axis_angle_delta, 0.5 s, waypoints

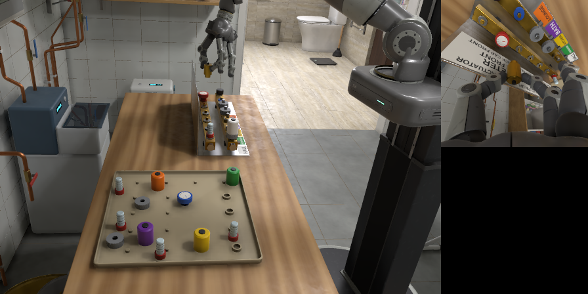R 472 -531 212, 34 22 -91, -46 89 4, 26, tips 0 -27 175, 30 95 177, 0 22 178, -30 96 176. Base. Camera 891 944 677, -28 -84 -47, -96 28 6

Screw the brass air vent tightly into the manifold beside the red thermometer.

position: -0.8 -9.2 -5.8; rotation: -0.04 -0.02 -1.00 7.3; gripper: 1.1; thumb: 0.0 1.3 -0.4; index: 0.0 0.0 0.0; middle: 0.0 -2.0 -0.8; ring: 0.0 0.0 0.0
base: 0.0 0.0 0.0
